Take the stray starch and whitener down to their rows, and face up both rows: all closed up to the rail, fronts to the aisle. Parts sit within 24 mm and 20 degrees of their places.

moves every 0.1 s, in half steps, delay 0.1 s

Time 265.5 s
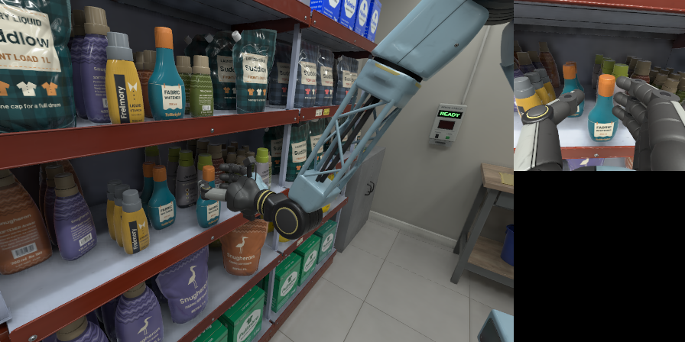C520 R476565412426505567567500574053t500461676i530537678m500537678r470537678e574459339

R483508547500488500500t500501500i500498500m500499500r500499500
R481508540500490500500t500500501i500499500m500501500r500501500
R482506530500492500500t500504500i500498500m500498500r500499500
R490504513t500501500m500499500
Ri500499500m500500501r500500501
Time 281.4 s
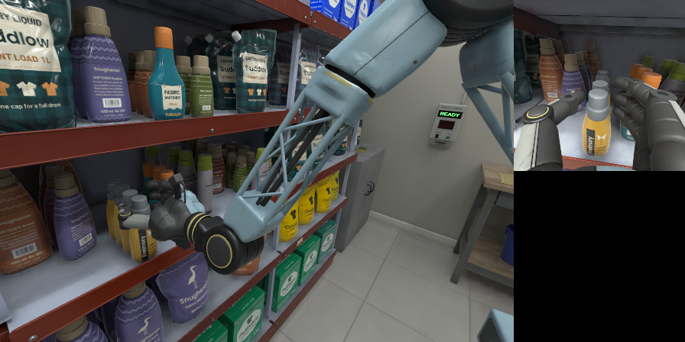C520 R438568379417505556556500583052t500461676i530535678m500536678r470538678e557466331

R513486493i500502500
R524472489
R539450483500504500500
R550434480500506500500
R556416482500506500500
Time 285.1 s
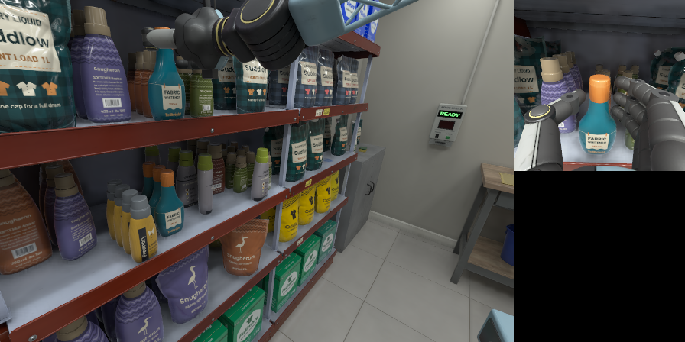C520 R451482398423505564564500577045t500465675i530534678m500534678r470534678e606441309

Rt500499500i500499500r500499500
Rt500501500i500499500m500499500r500498500
Rt500504500i500496500m500496500r500495500
Rt500508500i500492500m500492500r500492500
Rt500510500i500490500m500490500r500500499
Rt500499500i500489500m500489500r500502499
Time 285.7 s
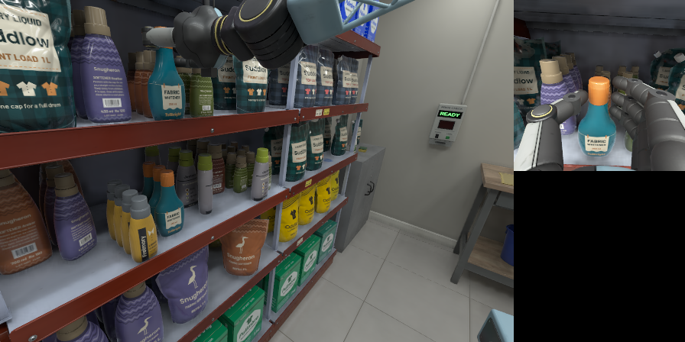C520 R452482398423505564564500577035t500470676i530528678m500528678r470530679e606441309

Rt500502499i500501500m500500499r500495499
Rt500508497i500500499m500499498r500492499
Rt500516495i500499498m500497498r500490498
Rt500516495i500496498m500495498
R500496500i500494498r500491498
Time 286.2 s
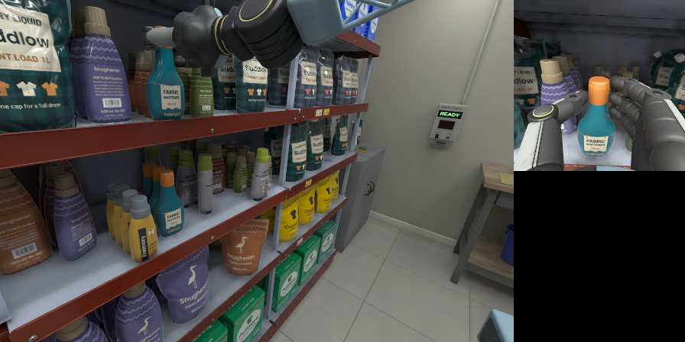C520 R452482398423505564564500577031t500471675i530525678m500526678r470529678e606441309

R499494502m500494498
R500490500
R500488500
R503490499
R502494501
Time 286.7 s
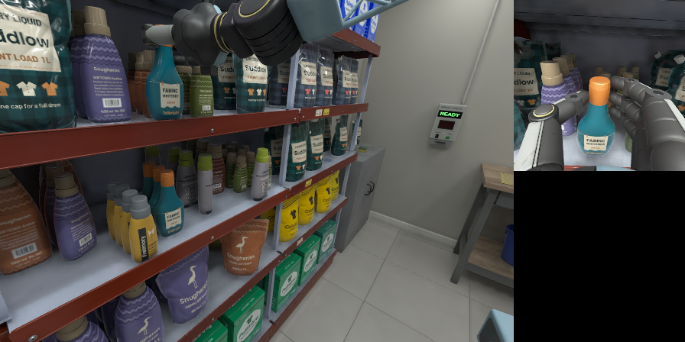C520 R451480398423505564564500577031t500471675i530525677m500526677r470530678e606441309

R500496500
hold
hold
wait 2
R503496499
hold
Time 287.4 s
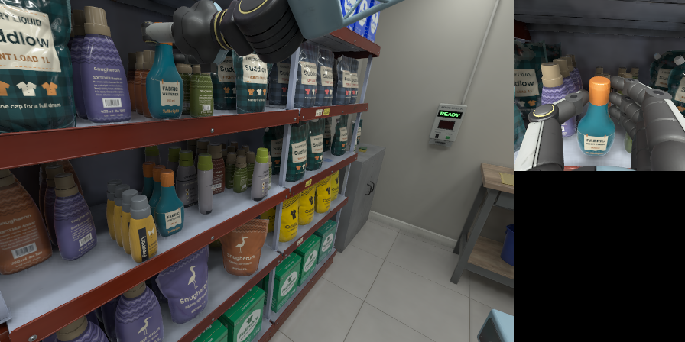C520 R451480398423505564564500577031t500471675i530525677m500526677r470530678e606441309

hold
hold
hold
R511490491
R527480481
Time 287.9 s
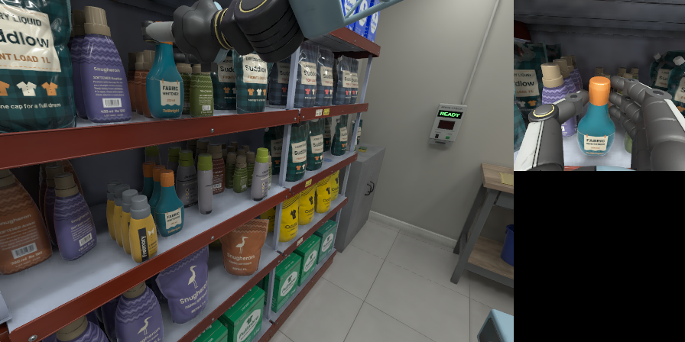C520 R453479397423505564564500577031t500471675i530525677m500526677r470530678e607440309

R544476466
R554484460500498500500
R550500461
R544518468i500495499m500494499r500490498
R534544473
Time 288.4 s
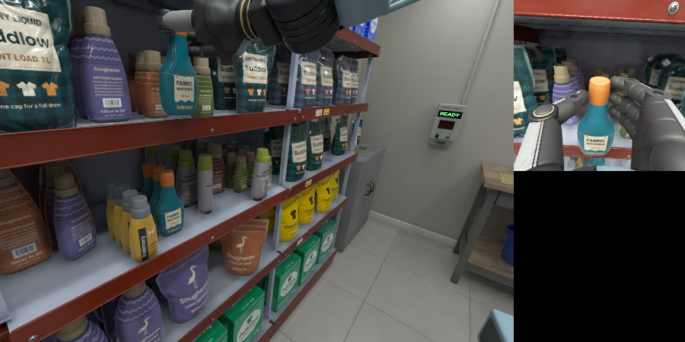C520 R464478389423505563563500578031t500471675i530525677m500526677r470530678e619438301

R527566479
R521588488
R514604494
R509612499
R504614499
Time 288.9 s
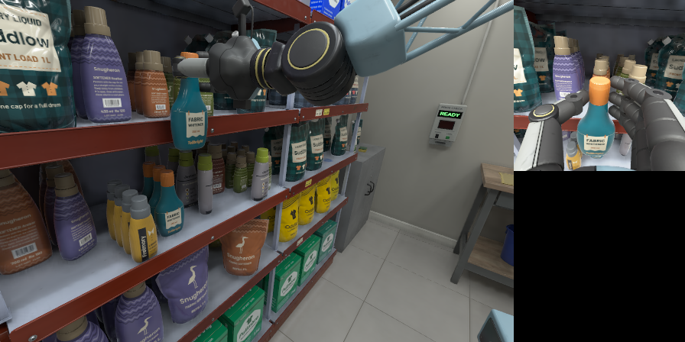C520 R469500385423505563563500578031t500471675i530525678m500526678r470529678e616439303

R504612501
R503614503
R501612504
R498612508
R492612512
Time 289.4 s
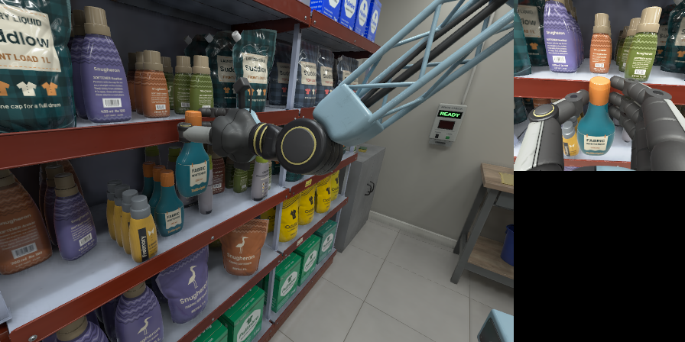C520 R469529386423505563563500577031t500471675i530525678m500526678r470529678e599443312

R486612517
R475606526
R461598536
R453586544
R452574546r500489497
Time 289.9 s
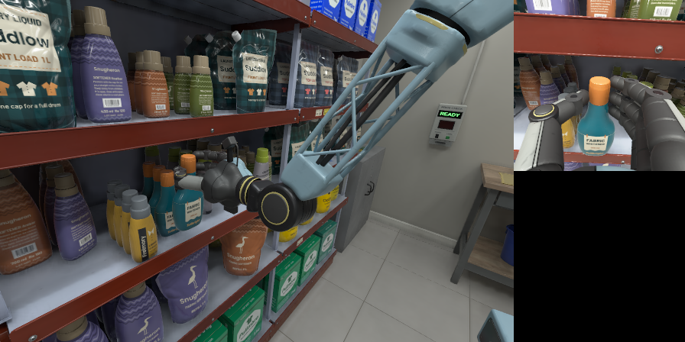C520 R462555393423505563563500577031t500471675i530525678m500526678r470529678e575454327

R461552536500502500500
R473534527e459530519
R483522514
R492522506
R499520504
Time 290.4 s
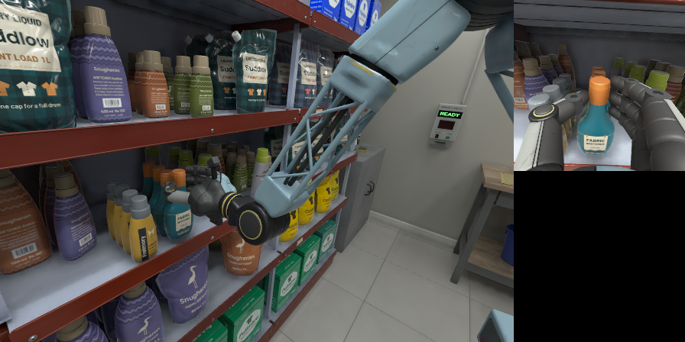C520 R455565400423505564564500577031t500471675i530525678m500526678r470529678e565462333

R500518500t500510497i500496499m500496499r500492498
R499510497t500503499i500499500m500499500r500497499
R495504494t500499500i500501500m500501500r500501500
R497500495
Ri500501500m500501500
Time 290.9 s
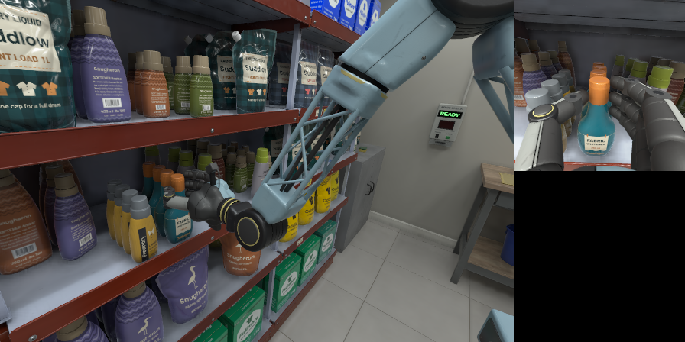C520 R455567399423505564564500577034t500470676i530526678m500527678r470531678e563464334

Rt500499500i500502500m500501500r500501500
Rt500497500i500504500m500503500r500503500
Rt500493500i500508500m500508500r500507500
Rt500490500i500508500m500508500
R508500496i500506500m500506500r500503500
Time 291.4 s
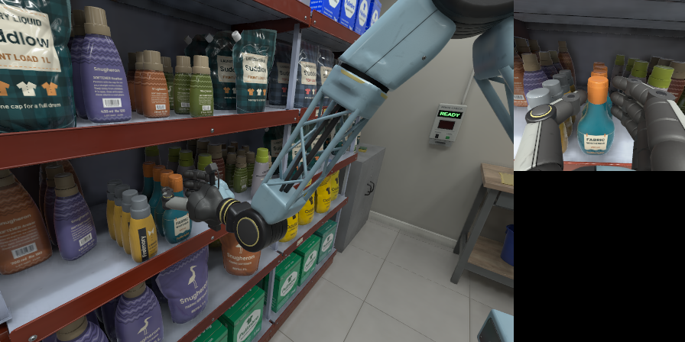C520 R455567399423505564564500577046t500464676i530533678m500533678r470537678e563463334

R519498485t500497500m500503500
R537496470t500499500i500503500m500503500r500501500
R556494455t500496500i500506500m500506500r500504500
R570494442t500493500i500509500m500509500r500508500
R574492437t500490500i500511500m500511500r500510500
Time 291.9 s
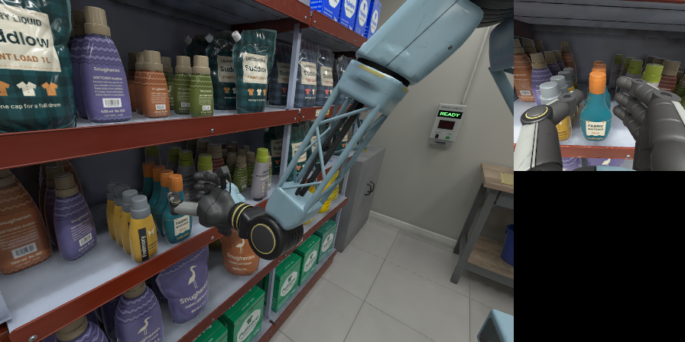C520 R465566391423505564564500577060t500457676i530541678m500541678r470541678e568459330

R567494441t500488500i500511500m500511500r500511500
R552498455t500488500i500511500m500511500r500511500
R532498472t500488500i500512500m500511500r500512500
R514498488t500488500i500512500m500512500r500512500
Rt500487500i500512500m500512500r500512499
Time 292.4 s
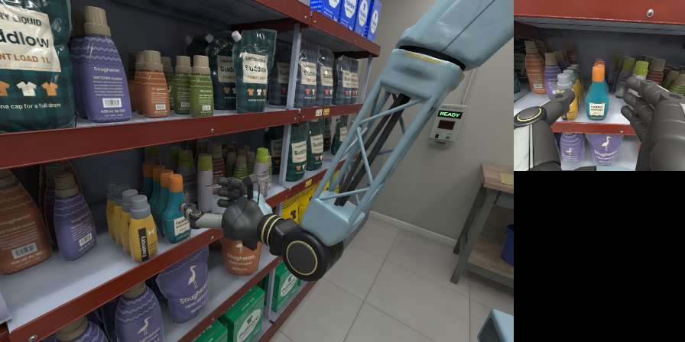C520 R477565380423505564564500577093t500441676i530558678m500558678r470558679e573455325

R500500500t500487500i500511500m500512500r500511499
Rt500490500i500509500m500509500r500509500
Ri500505500
hold
hold
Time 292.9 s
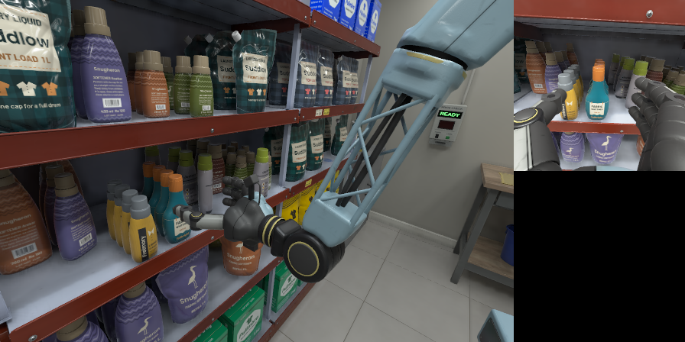C520 R477565380423505564564500577118t500428676i530570678m500570679r470571678e573455325

hold
hold
hold
hold
hold
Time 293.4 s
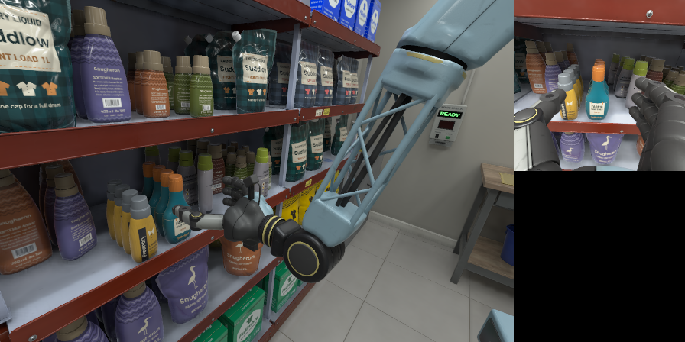C520 R477565380423505564564500577119t500428676i530570678m500570679r470571678e573455325

hold
hold
hold
hold
hold
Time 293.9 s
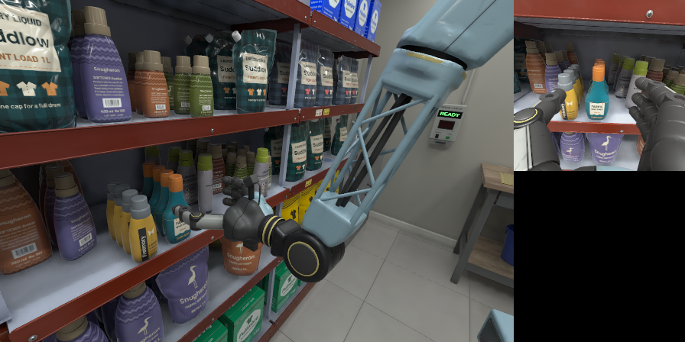C520 R477565380423505564564500577119t500428676i530570678m500570679r470571678e573455325

done
